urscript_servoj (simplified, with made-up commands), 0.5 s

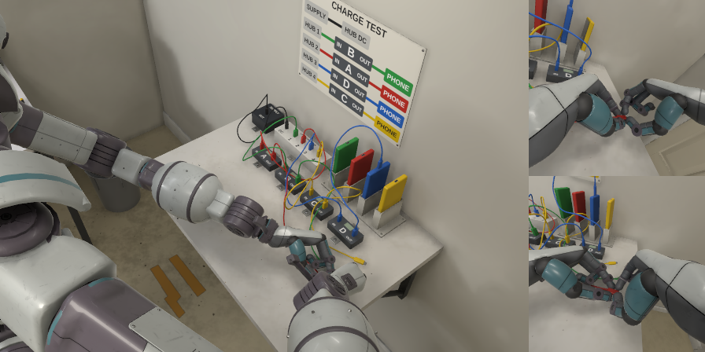R joints 88 72 -117 116 17 -31 104, 563 -309 841, 4 34 -94, 99 -13 -1, 0, tips 24 43 133, 27 70 136, 9 56 79. L joints 45 19 -70 94 19 -23 93, 565 -280 843, -14 -87 -47, -99 14 3, 0, tips 25 -45 153, 25 -72 155, 9 -55 84. Torso joints 543. Base. Camera 73 -696 1882, 41 55 -73, 80 -60 0
right: servoj([1.5404, 1.2623, -2.0347, 2.0312, 0.2932, -0.5371, 1.8125])
right: rq_move(255)
right: set_thumb([0.024, 0.043, 0.133])
right: set_index([0.027, 0.070, 0.136])
right: set_middle([0.009, 0.056, 0.079])
left: servoj([0.7841, 0.3265, -1.2273, 1.6428, 0.3232, -0.4078, 1.6233])
left: rq_move(255)
left: set_thumb([0.025, -0.045, 0.153])
left: set_index([0.025, -0.072, 0.155])
left: set_middle([0.009, -0.055, 0.084])
set_torso([0.543])
set_base([0.000, 0.000, 0.0000])

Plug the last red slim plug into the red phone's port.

right: servoj([1.5392, 1.2617, -2.0342, 2.0311, 0.2917, -0.5381, 1.8137])
right: rq_move(230)
right: set_thumb([0.024, 0.035, 0.133])
right: set_index([0.025, 0.082, 0.135])
right: set_middle([0.009, 0.055, 0.085])
left: set_thumb([0.028, -0.060, 0.148])
left: set_index([0.027, -0.056, 0.149])
set_base([0.000, 0.000, 0.0001])
